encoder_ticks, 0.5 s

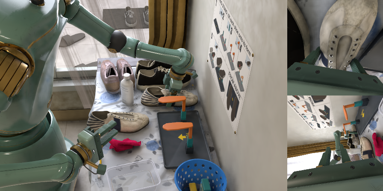R joints -13 26 2 128 129 -46 3, 423 -154 215, 59 80 4, 8 0 -100, 28. L joints 62 17 -30 58 81 -127 67, 600 254 21, -25 -4 -97, 13 -99 0, 84. Torso joints 88. Base. Camera 587 -969 1028, -6 77 -63, 100 8 0
1896,2346,2073,3506,3518,1525,2088,28,2754,2240,1708,2705,2971,606,2815,84,88,0,0,2048

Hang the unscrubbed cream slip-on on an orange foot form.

1896,2346,2074,3506,3519,1525,2087,28,2740,2245,1712,2802,3060,492,2944,74,88,0,0,2048
